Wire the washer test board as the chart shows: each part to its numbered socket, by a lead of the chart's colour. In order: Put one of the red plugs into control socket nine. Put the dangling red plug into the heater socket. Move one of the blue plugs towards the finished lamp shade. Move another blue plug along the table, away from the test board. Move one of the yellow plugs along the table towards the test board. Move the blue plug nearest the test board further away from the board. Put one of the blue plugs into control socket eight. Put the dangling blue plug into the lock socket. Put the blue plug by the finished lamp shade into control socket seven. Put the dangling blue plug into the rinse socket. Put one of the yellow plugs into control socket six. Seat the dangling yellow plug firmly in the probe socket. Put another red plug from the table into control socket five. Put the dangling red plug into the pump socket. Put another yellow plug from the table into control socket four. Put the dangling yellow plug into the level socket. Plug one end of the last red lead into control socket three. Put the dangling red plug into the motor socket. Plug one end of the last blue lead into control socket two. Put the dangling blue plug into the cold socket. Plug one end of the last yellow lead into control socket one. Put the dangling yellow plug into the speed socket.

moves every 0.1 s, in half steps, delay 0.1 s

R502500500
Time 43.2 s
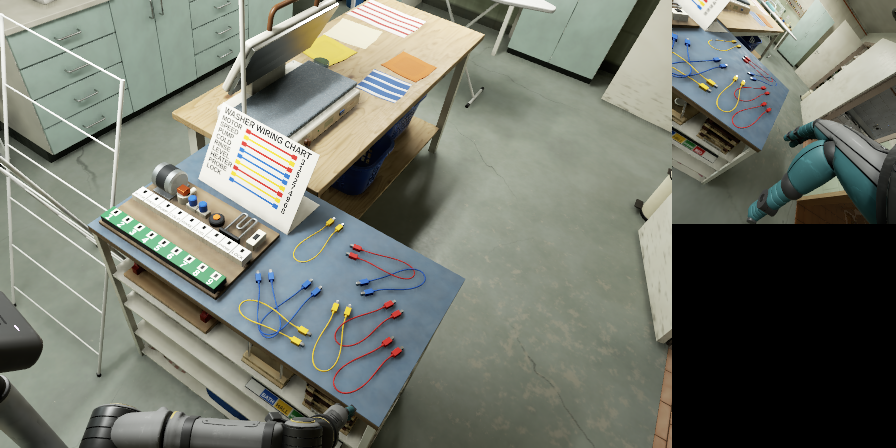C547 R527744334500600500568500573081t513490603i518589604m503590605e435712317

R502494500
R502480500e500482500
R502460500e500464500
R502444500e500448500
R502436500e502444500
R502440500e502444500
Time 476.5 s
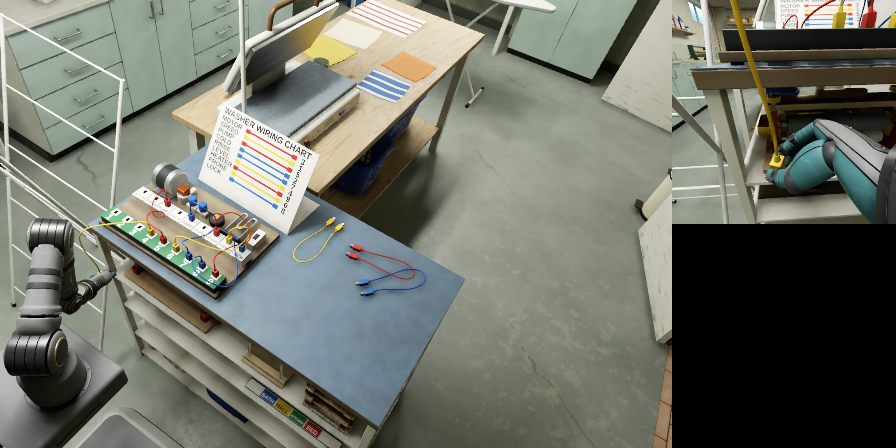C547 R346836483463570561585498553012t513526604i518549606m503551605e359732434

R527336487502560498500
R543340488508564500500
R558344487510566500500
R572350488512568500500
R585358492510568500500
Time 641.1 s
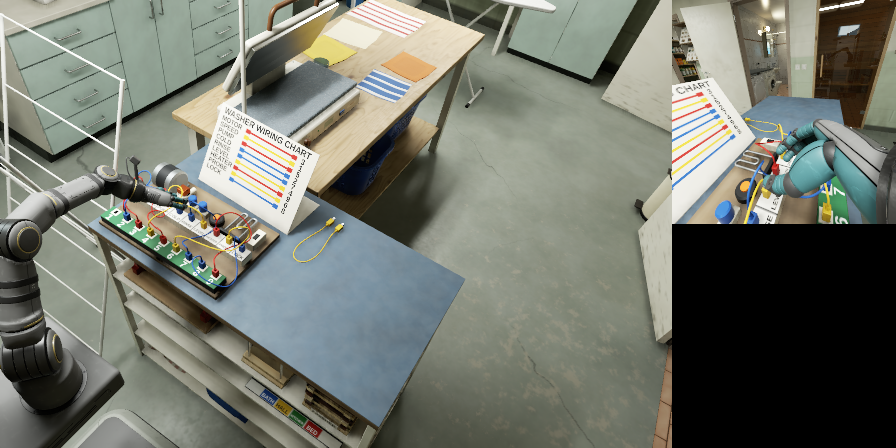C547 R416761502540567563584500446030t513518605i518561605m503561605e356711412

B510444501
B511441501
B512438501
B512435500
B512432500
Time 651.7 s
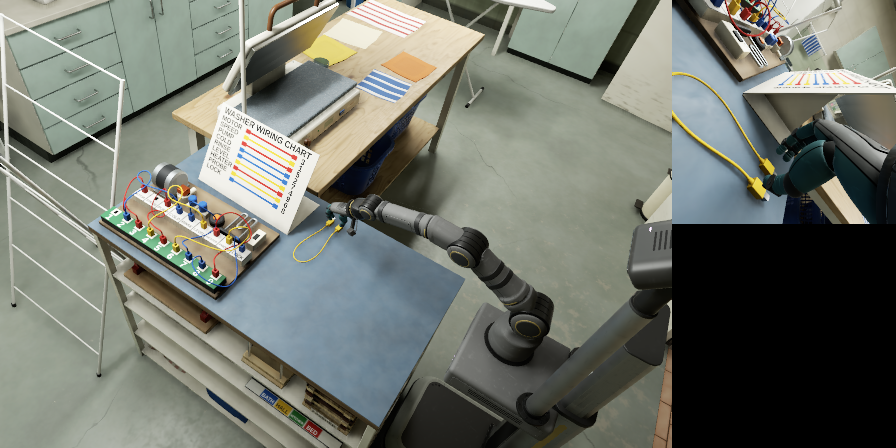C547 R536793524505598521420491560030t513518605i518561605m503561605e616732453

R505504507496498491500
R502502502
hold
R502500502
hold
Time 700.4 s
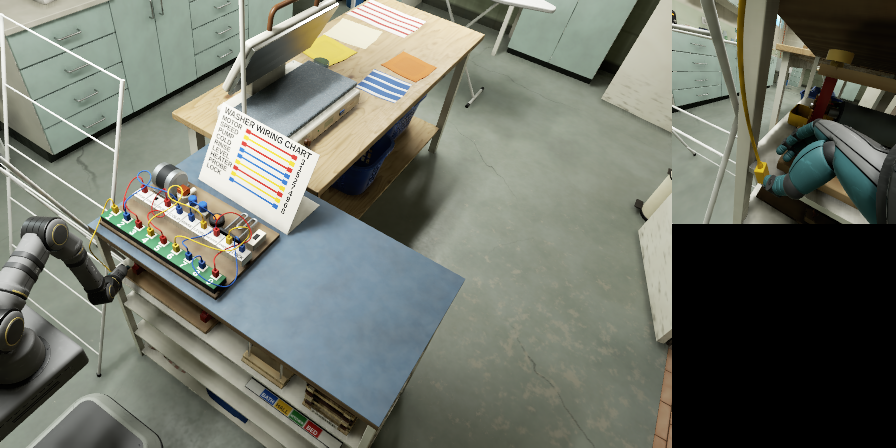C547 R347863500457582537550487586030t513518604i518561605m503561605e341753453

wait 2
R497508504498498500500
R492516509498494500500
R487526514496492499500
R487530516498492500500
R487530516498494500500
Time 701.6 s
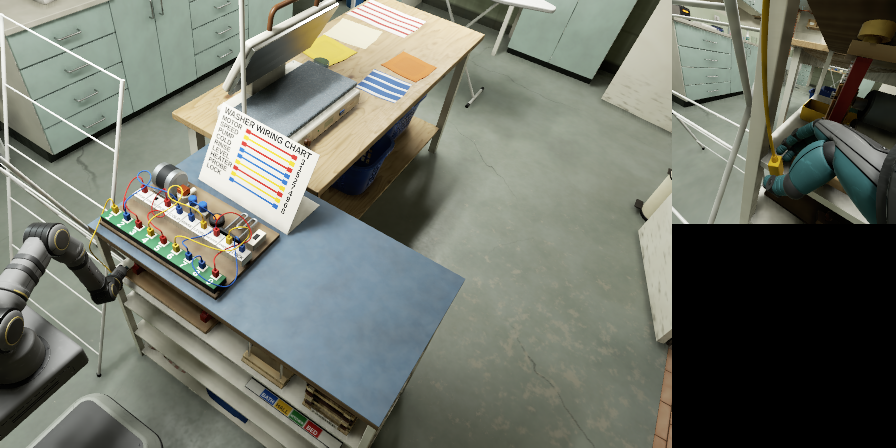C547 R344870504455583533545489589030t513518604i518561605m504560605e340760454

hold
hold
hold
Rt500502500i500498500m500497500
Rt500504500i500496500m500495500
Rt500504500i500496500
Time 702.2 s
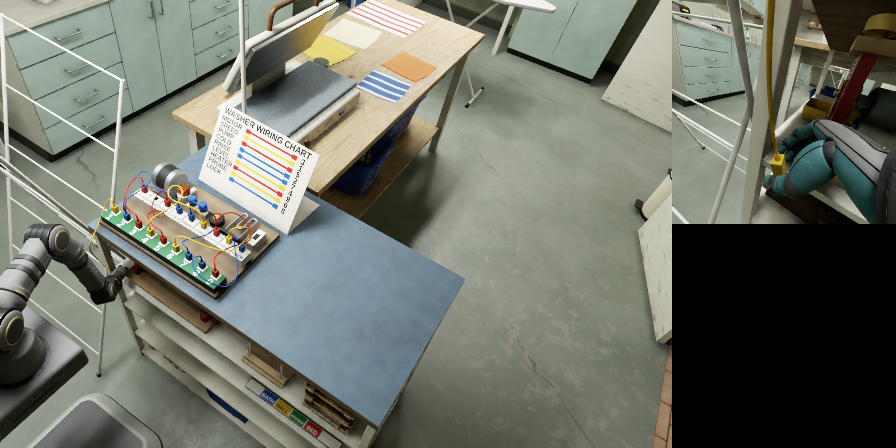C547 R343871504455583533545489589028t513519604i518560605m504560605e340761454

Rt500504500i500496500m500495500
Rt500504500i500496500m500495500
Rt500504500i500496500m500495500
Rt500503500i500495500m500494499
Rt500503500i500495500m499494499
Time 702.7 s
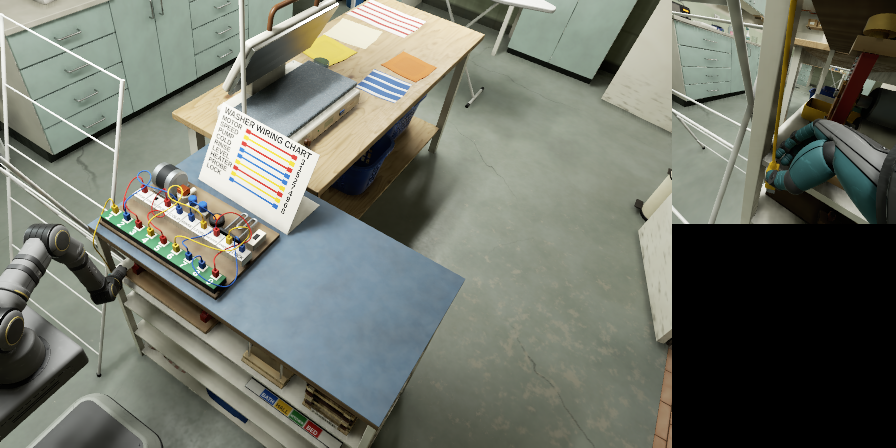C547 R343871504455583533545489589016t513525604i518553605m504554606e340761454

Rt500504500i500495500m499494500
R502498498500500500500t500504500i500495500m500495500
Rt500504500i500495500m500495500
Rt500504500i500495500m500495500
Rt500504500i500495500
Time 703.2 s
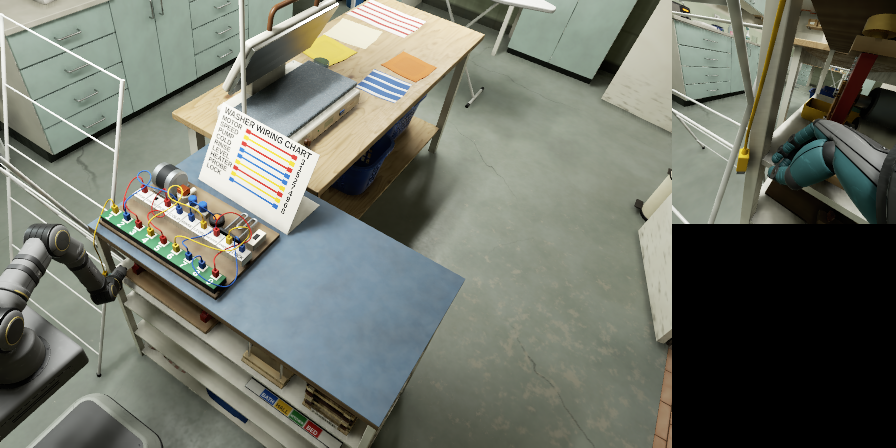C547 R343871504455583533545489589002t513530604i518546606m504545605e340761454

Rt500504500
Rt499504500
Rt500502499i500497499m500499499
Rt501509496i499493497m500497498
Rt502515493i499489495m500495497
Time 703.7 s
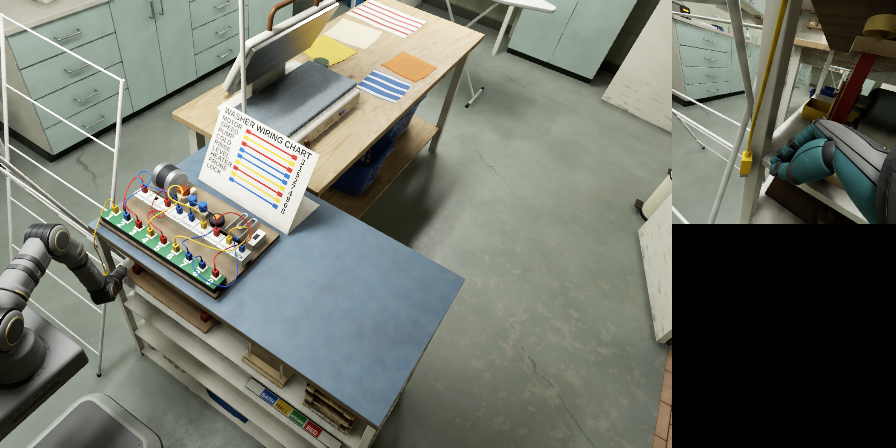C547 R343871504455583533545489589000t513534604i518542605m503541605e340761454

Rt501508498i499494498m500498500
Rt501502500i499498500m500500501
Ri499498499
hold
Rt501503499
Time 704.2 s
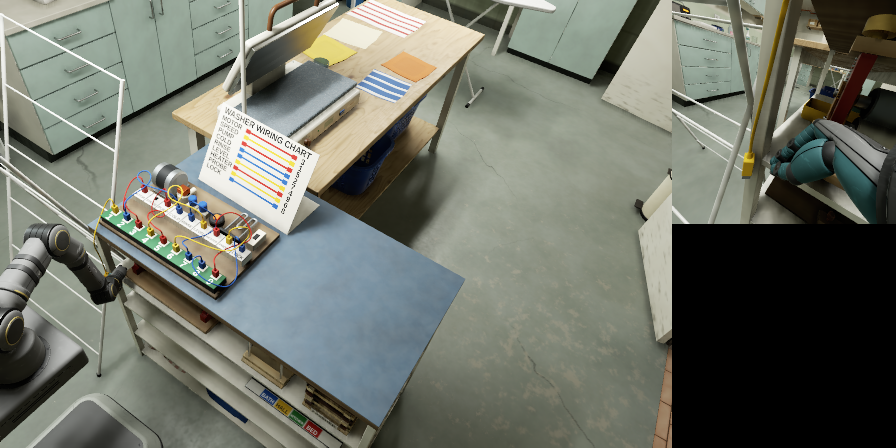C547 R343871504455583533545489589000t512534604i518541605m503541605e340761454

Ri500499500
hold
Rt500503499
hold
Rt500503498
R503496494t501501499i500501500m500502500
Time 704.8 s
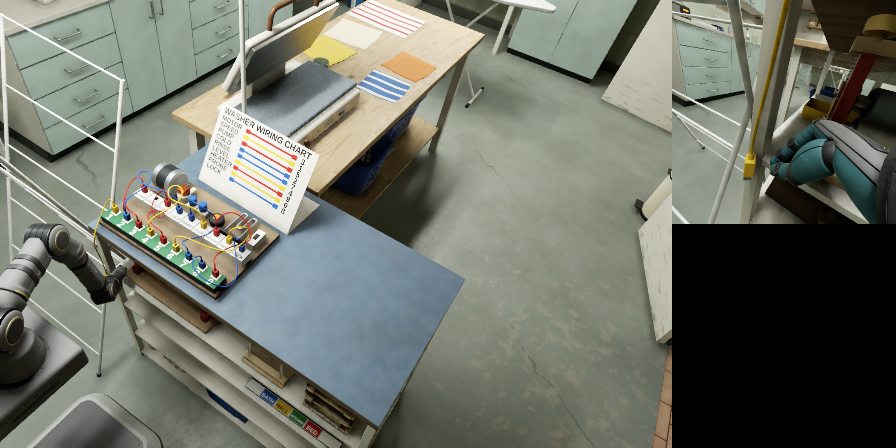C547 R343871504455583533545489589000t512534604i518541605m503540605e340761454

R505488487t500494500i500509501m500509500
R509482477500506500500t500487501i501511500m500513501
R508478471498512500500t500487500i500517500m500515500
R504478470496528499500
R499482473494542499500
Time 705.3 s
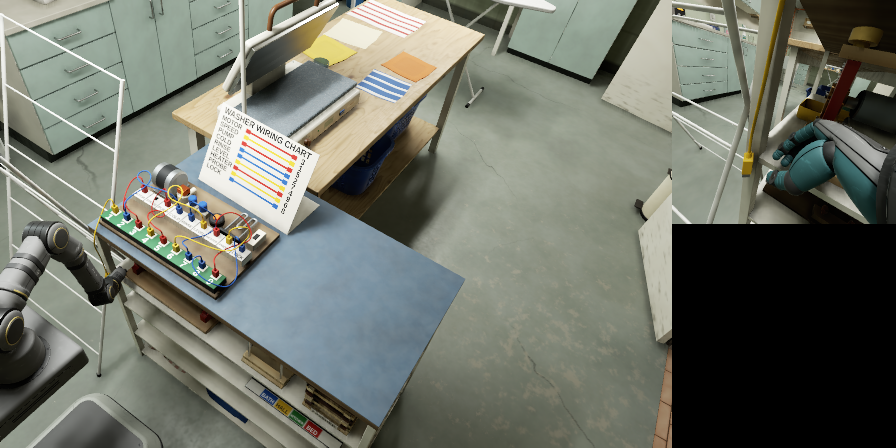C547 R344868501457583534548489587019t512522604i518554606m503555605e340758454

R493486474494558501500t501499500
R489492475496568501500e444480497
R482494478500572502500e440488496
R480496480504574503500
R477496483511576504500
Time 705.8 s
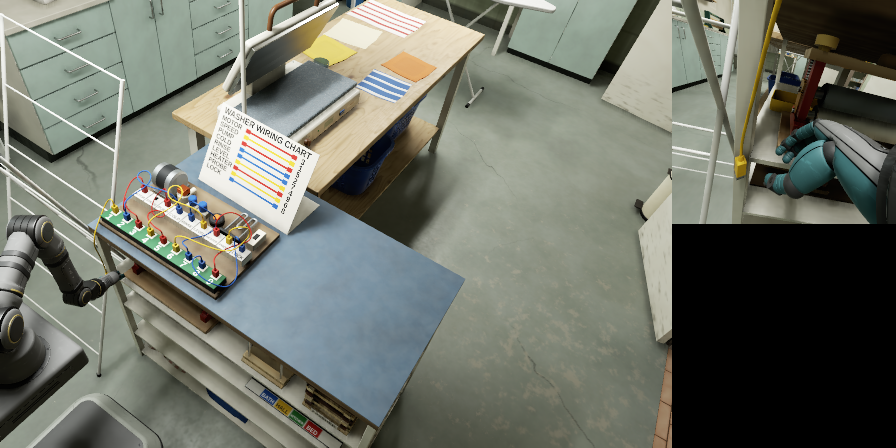C547 R343866497473584547579492560026t513520604i518559605m503558605e332753453

R474498489517576505500
R469500494524574505500
R467500502528572503500
R464498505532570502500
R467496512534568503500
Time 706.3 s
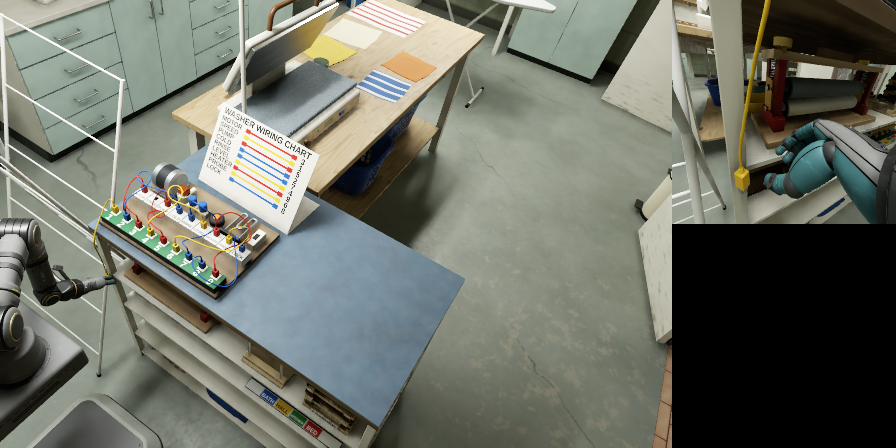C547 R338865496499575566599490512026t513520604i518559605m503558605e323756453

R468494518536566505500
R471492523536562505500
R473490521531554506500
R480490519527542505500
R487492514520530504500
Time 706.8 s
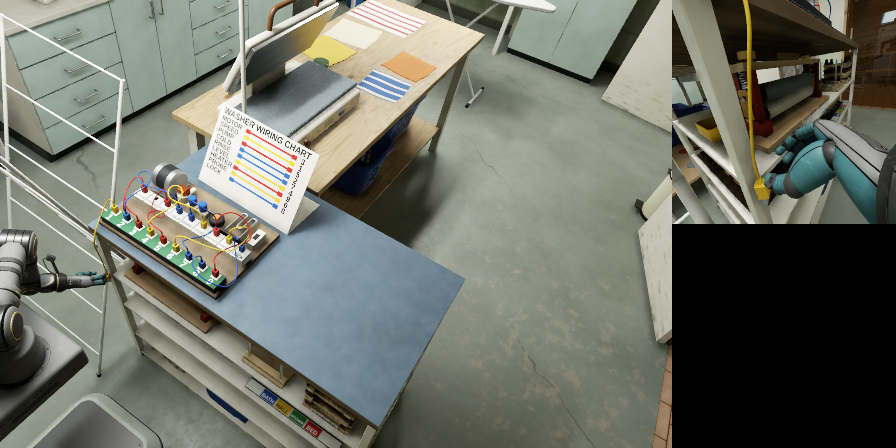C547 R332863500529559576594495468026t513520604i518559605m503558605e318767452

R492494509514520503500
R495496505
hold
R500498502502502500500
hold
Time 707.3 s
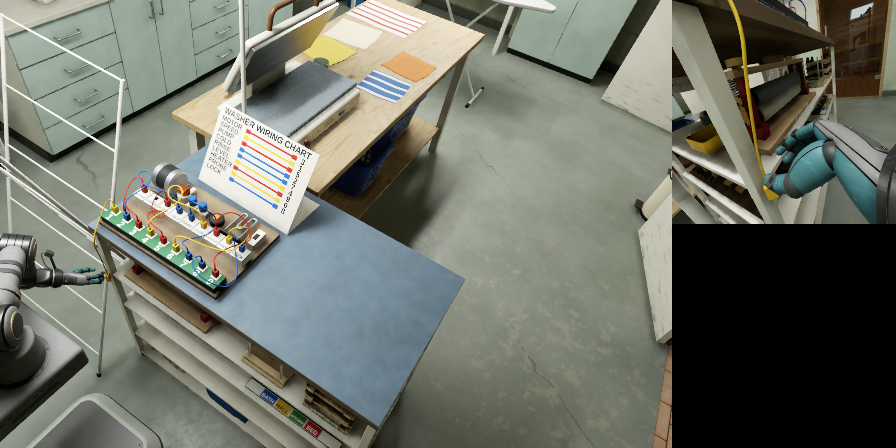C547 R331862502537553576590500456026t513520604i518559605m503558605e317771451

hold
hold
R505504507
R508510514
R512514521
R512514523
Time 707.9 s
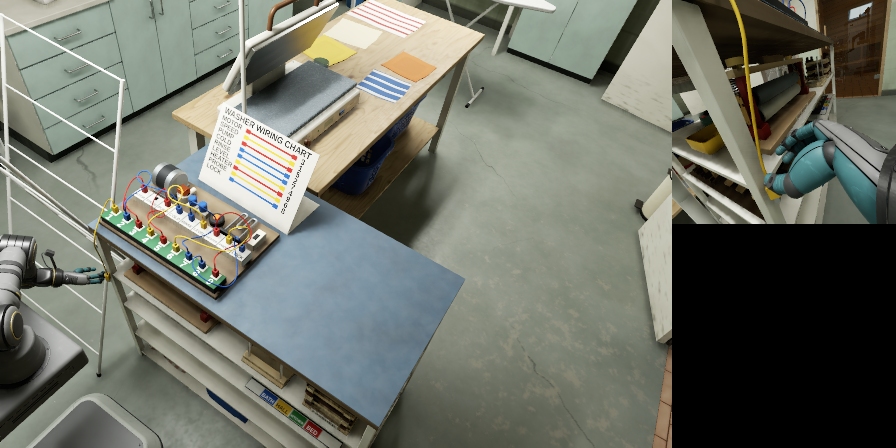C547 R331863503537553576590500456026t513520604i518559605m503558605e317773451

R512510523
R513506519
R511502516
R510502512
hold
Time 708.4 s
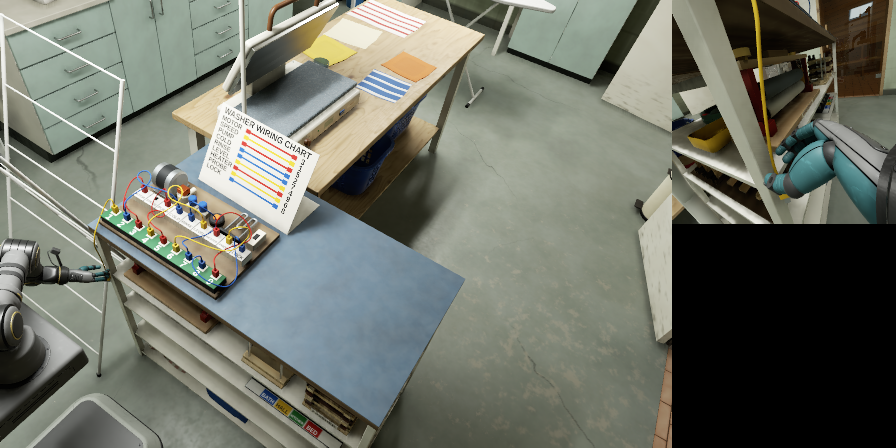C547 R334865507537553576590500456026t513520604i518559605m503558605e318776451

R505500505
hold
hold
hold
Rt500502500i500497500m500498500
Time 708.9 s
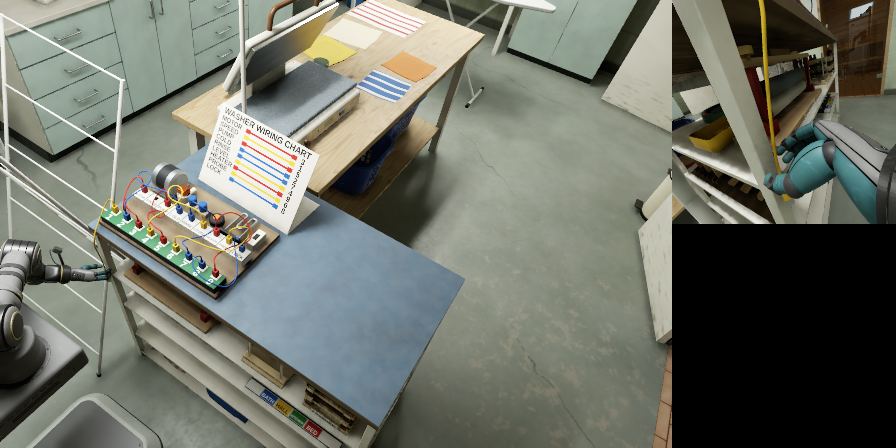C547 R334865508537553576590500456026t513520604i518559605m503558605e318777450

Rt500504500i500495500m500496500
Ri500494500m500496500
Rt500504500i500494500m500495500
Ri500494499m500495500
Rt500503500i500500499m500495500
